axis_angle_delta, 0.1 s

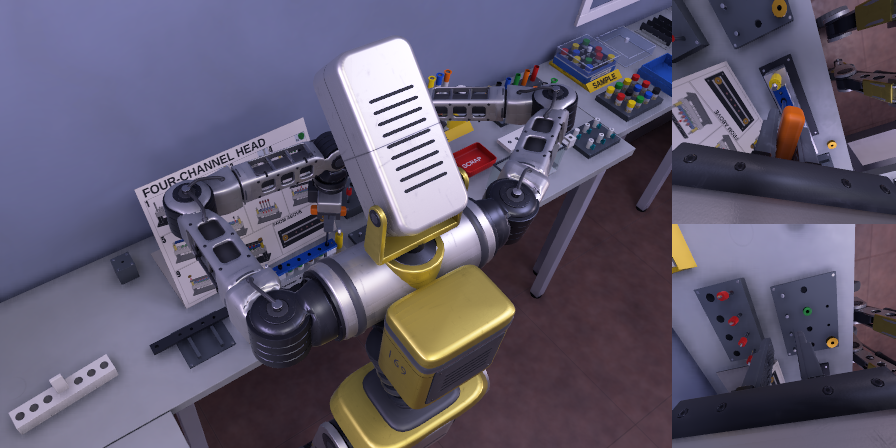R 407 -288 172, 0 0 -100, -100 -3 0, 27. L 349 -54 192, 0 0 -100, -83 56 0, 15. Base. Camera -383 428 1216, 54 -37 -76, -53 -84 3

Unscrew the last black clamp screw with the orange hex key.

right position: 0.0 0.0 0.0
left position: 0.1 0.0 0.3; rotation: 0.00 0.00 1.00 17.0; gripper: 0.0
base: 0.0 0.0 0.0
